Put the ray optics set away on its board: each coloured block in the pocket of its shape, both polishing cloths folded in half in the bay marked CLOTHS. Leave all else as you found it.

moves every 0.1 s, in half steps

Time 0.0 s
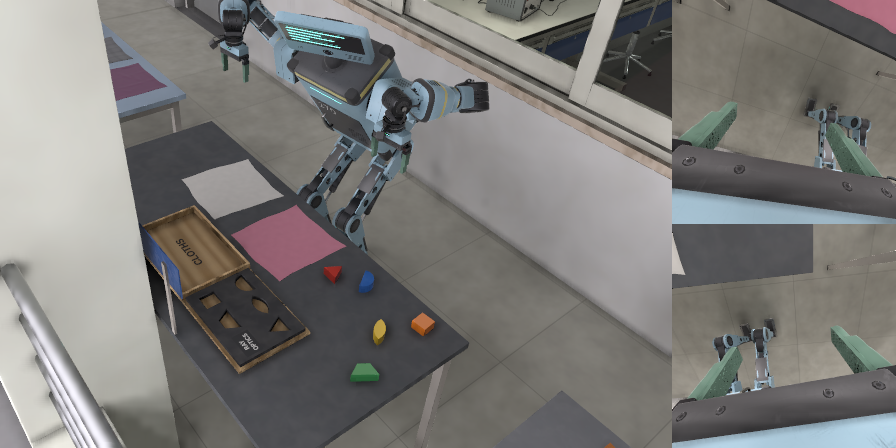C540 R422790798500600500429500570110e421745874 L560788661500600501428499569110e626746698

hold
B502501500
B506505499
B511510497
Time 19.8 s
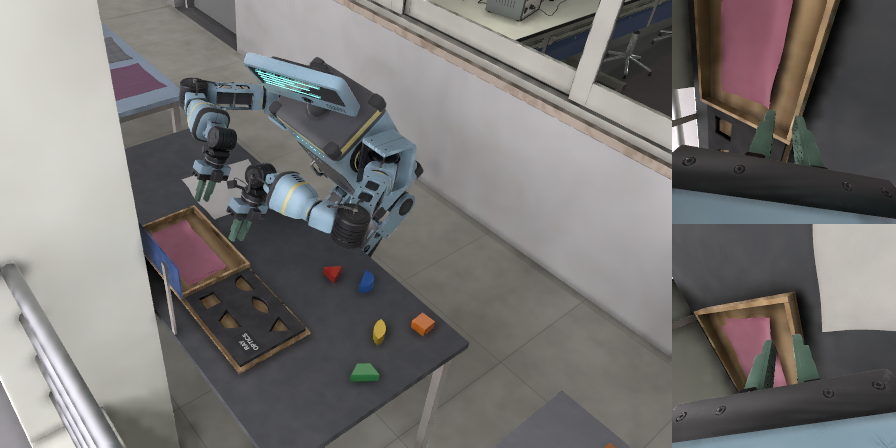C540 R413823649469591474571541557022e395775733 L447823605468591475571540557022e527782576

R500500617514504482500e482498594 L495498617512504483500
R499506620516504482510e488502601 L493504618516504482511
R501506621516504482500e495506602 L494506615517504479500
R502506621517504479511 L495506617517504479510
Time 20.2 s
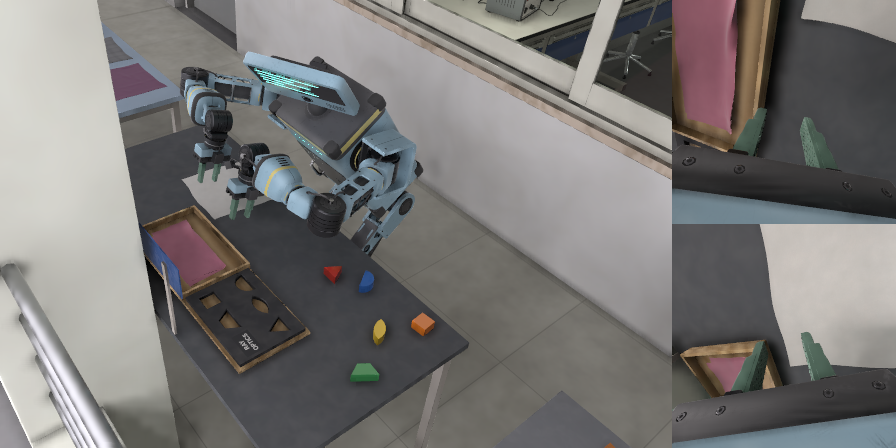C540 R413823675480597485577525558043e393776754 L446823631481597486578524558043e510780584

R500508622517504479500 L493506618515504480500
R499508620515504480506 L494506615514504482507
R502504616513504481500 L495504611512504483500
R501502610510504484500 L494504605511504486500e441500563
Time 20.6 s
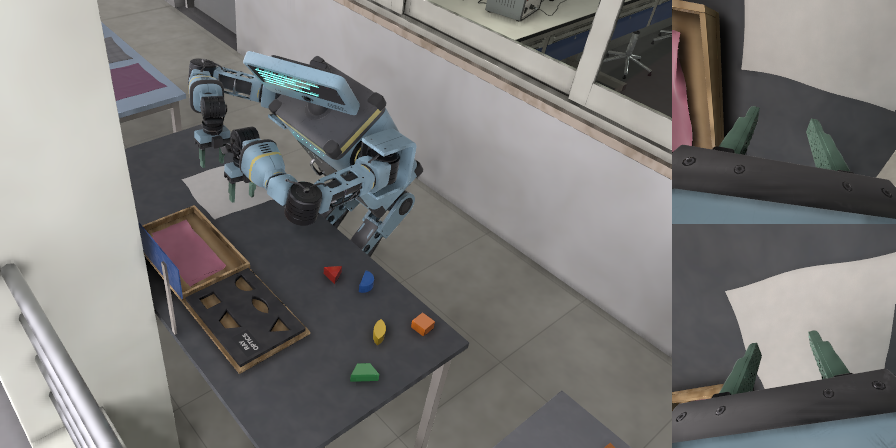C540 R413824701495600495582507557060e397779778 L445824656495600496582507557060e494781598

R501504586508502489500e531508580 L494502582508502489500e470496534
R499502558506502495500 L497502554505502496500e472502535
R499500527 L499500527501502497500e485500520
R500500509502500499500 Le494504507
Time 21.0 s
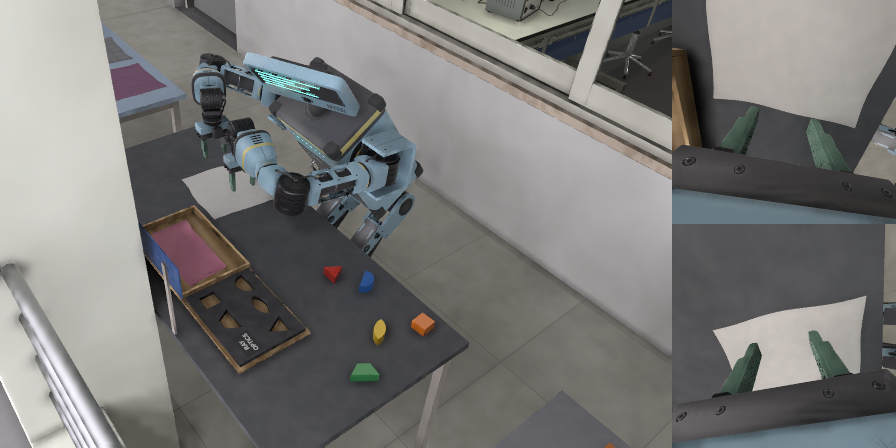C540 R413824715500600499583501556060e402781791 L445825669500600499583500556060e487781606

R500500500
hold
R499504498 L500504500
R501522497500496500500 L502522499501502502500
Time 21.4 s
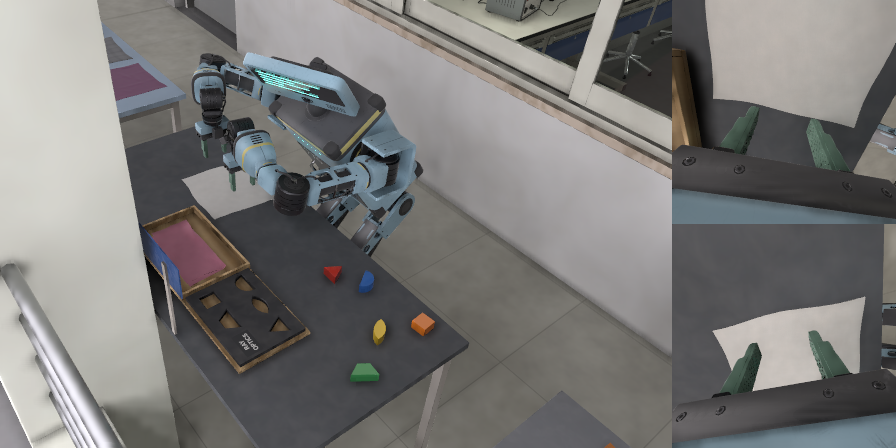C540 R413825715500600500583500556060e402781791 L444825669500600500583500556060e487782606

R504544494500490500500 L507544497500506500500
R505560491500488500500 L509560496500508500500
R503566492500490500500 L507566497500508500500
R502556495 L506556499500506500500
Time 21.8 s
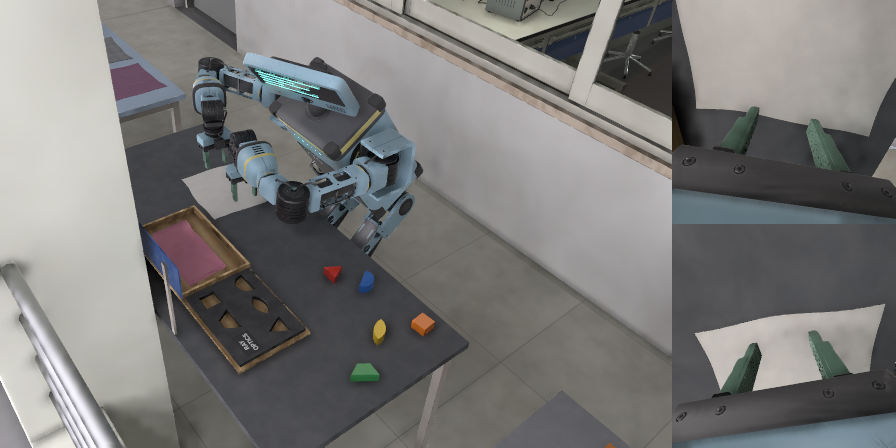C540 R414837713500600500578500562060e401785789 L446837669500600500586500552060e488789605

R502540499e500506500 L502538499e502514499
R502528499 L500526500
R500520500 L500520500
R500512500 L500512500
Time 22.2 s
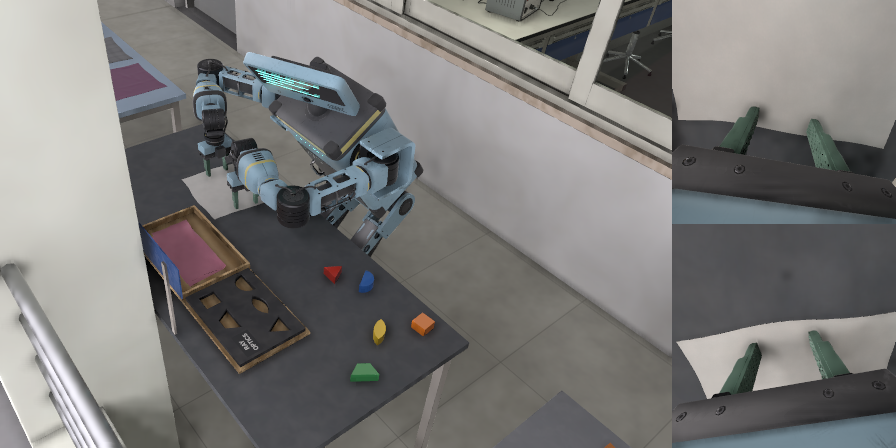C540 R414843713500600500578500563060e401786789 L446843669500600500586500551060e488791604

hold
hold
R500508500500500500490 L500508500500498500490
R500508500498502501490 L500506500500498500490
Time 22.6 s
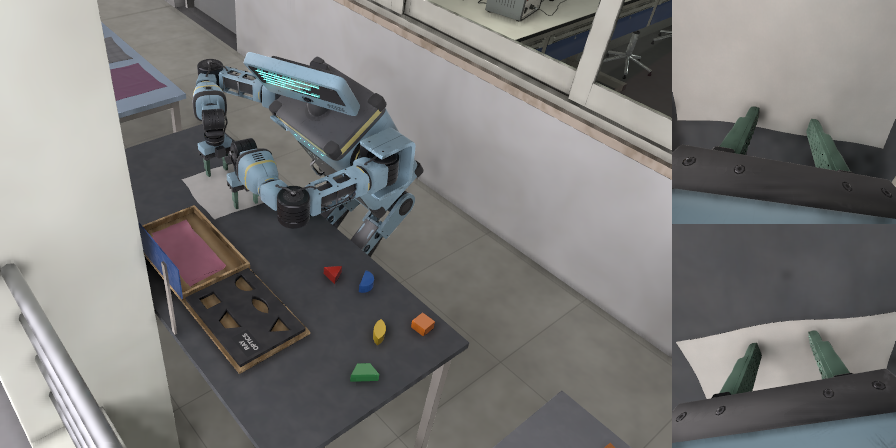C540 R414843713500600500578500563059e401786789 L447843669501600500586499551058e488792604

R500506500497504499490 L499506498498498501490
R497506499497504499490 L496506497499496503490
R497508499500504500490 L496506497499496503490
R497508499500504500490 L496506497498496501490
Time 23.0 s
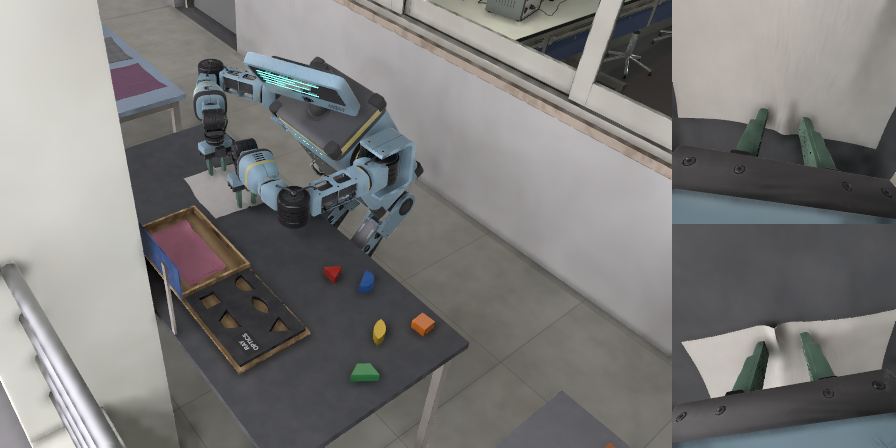C540 R415843713500600500579500561041e401786789 L447843669500600501585499553039e488792604

R497506499498504501490 L496506497498496501490
R497506499498504501490 L494506496498496501490
R497508499500504500490 L494506496501496502490
R496508497500504500490 L496506497501496502490
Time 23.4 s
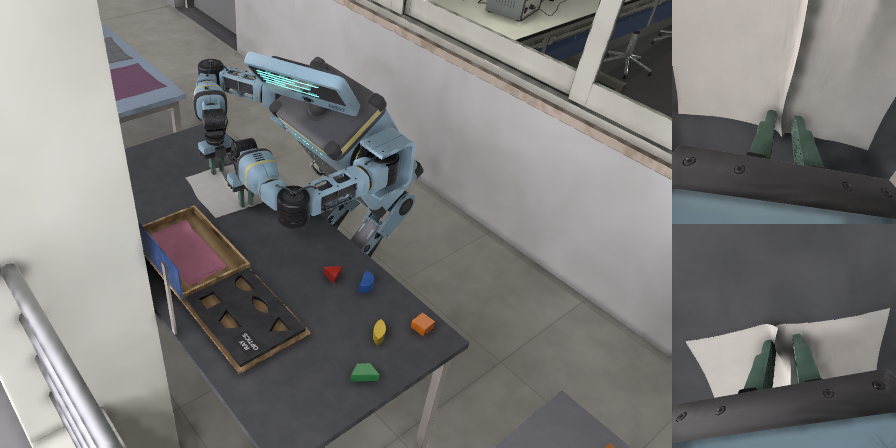C540 R415843713500600500581500559023e401786789 L447843669501600500583499555021e488792604

R496506497500504500490 L496506497498496501490
R497506499498502501491 L496506497498496501493
R497506499498502501493 L496504497500498500494
R498504501500500500495 L499502498
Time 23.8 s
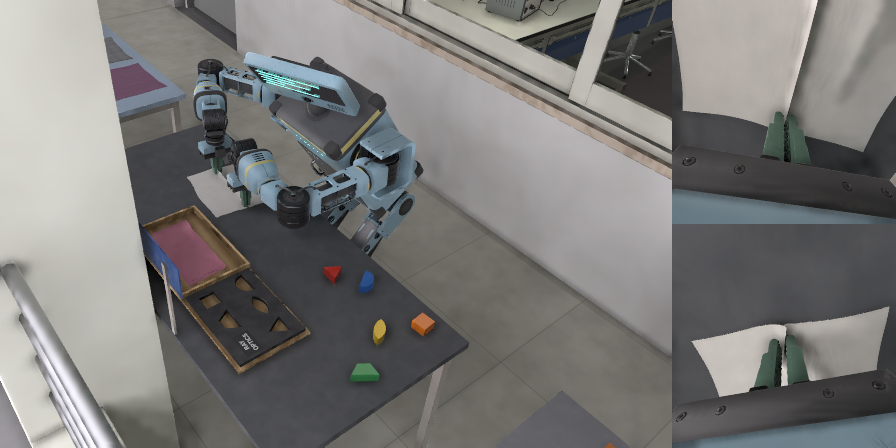C540 R415843713500600500582500558008e401786789 L446843669500600500582500557003e488792604

hold
hold
R496486500 L499484498
R495466498 L496464497
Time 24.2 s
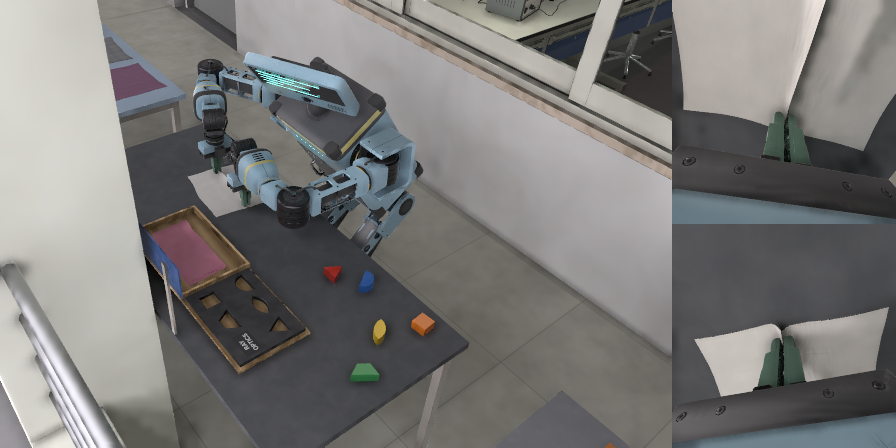C540 R414842713500600500582500558003e401786789 L446842669500600500582499557003e488791604

R494444496 L494442496500498500495
R493426494 L495426494
R491412491 L491412491e501444502
R489404485 L489406485e502438504
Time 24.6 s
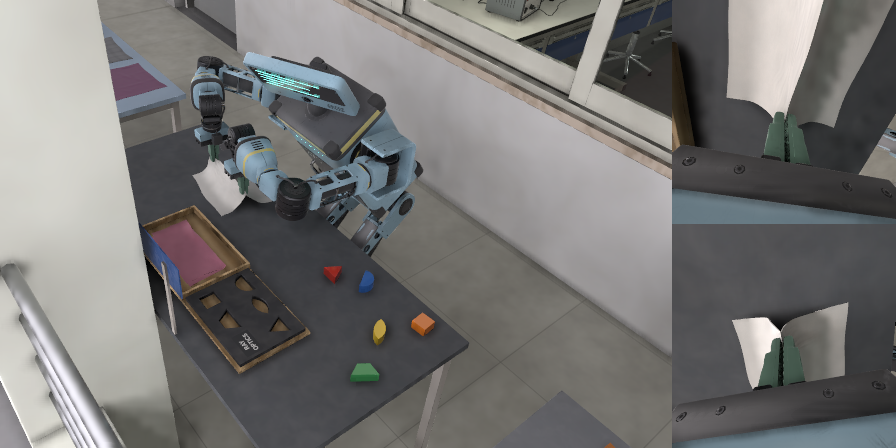C540 R413826711500600500582500558003e400781788 L445826667500600500582500557002e488782605

R483406473e490458465 L485406474e513426499
R479414459 L481414460498500501500
R475428441497498504500 L475428441497498504500e527434487
R470446426494498507500 L471446425496498506500e535444479
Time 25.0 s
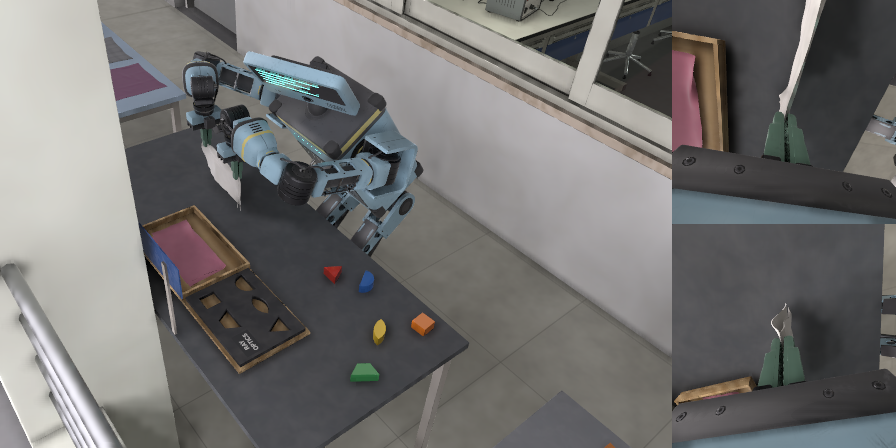C540 R408808703499600499581502558003e397773777 L440808659499600499582501558002e492768603

R466464414493498508500 L468462413493498510500e533466476
R466480408493498510500 L468480409492498511500e529488473
R464494404492498511500 L468494404492498511500e527500472
R463502402493498512500 L468498404490498511500e525506473
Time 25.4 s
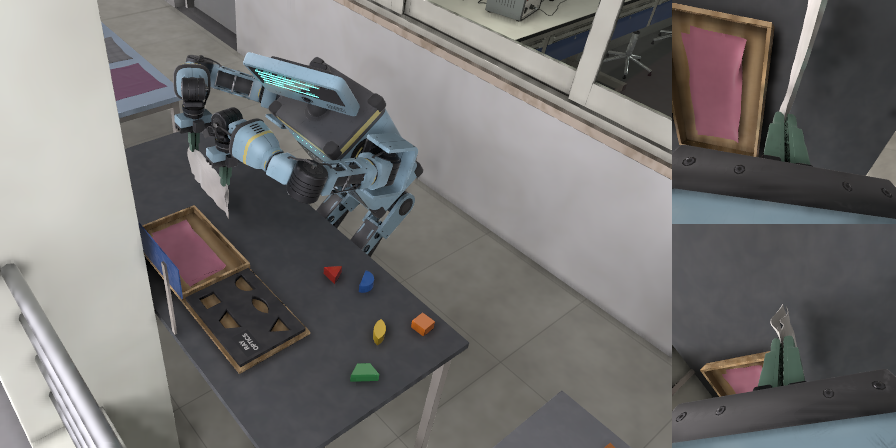C540 R401802683493600494580510559003e395769760 L433802639492600495581510559002e498763598

R464504404491500513500 L467500405490498511500e526506475
R464504404489498514500 L468502404490498511500e523504478
R462504405489498514500 L469502406489498514500e521506479
R461504403489498514500 L469500406489498514500e522504481
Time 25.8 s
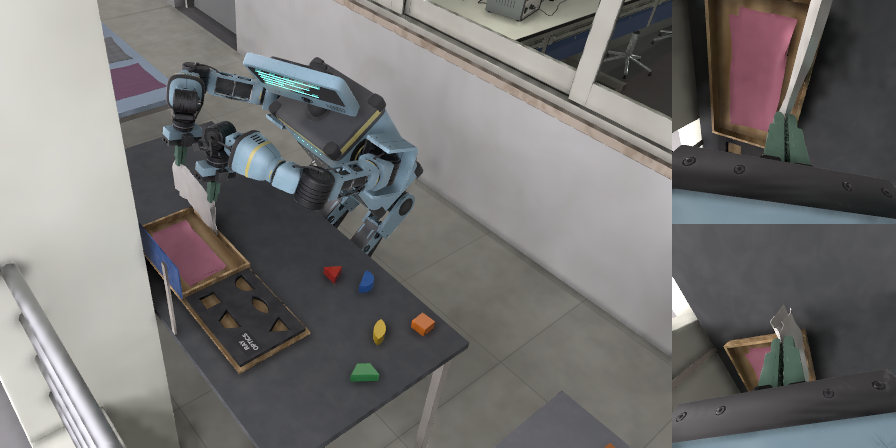C540 R393802662483598487578521559003e395768744 L426802618483598487578521558002e503765593

R463504402489498514500 L468502404491496513500
R464504404491498513500 L468502404490498511500
R464504404491498513500e521492428 L468502404488498512500
R462504405491498513500e525496426 L469502406490498511500
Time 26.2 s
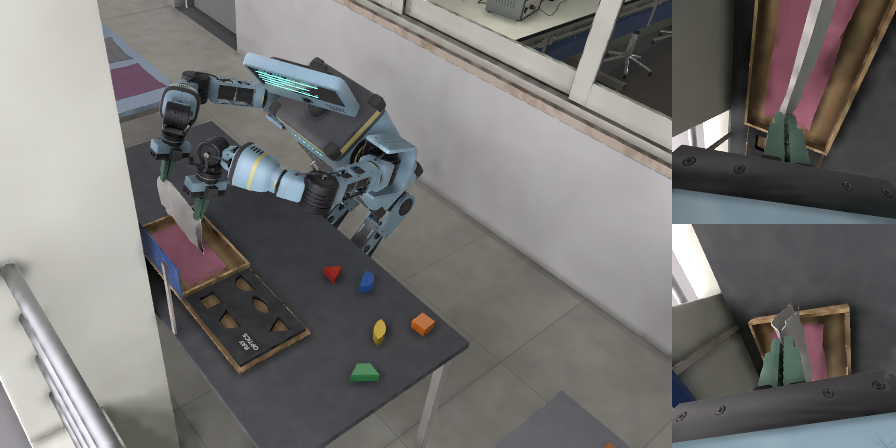C540 R385803640475595480575532558003e399767727 L419803597474595480575533558002e506767590

R462502405490498511500 L469502406492498511500e500516496
R463506407492498511500 L468502409492498511500
R465506417493500510500 L471502419493498508500
R471502429494500507500 L477500431494498505500
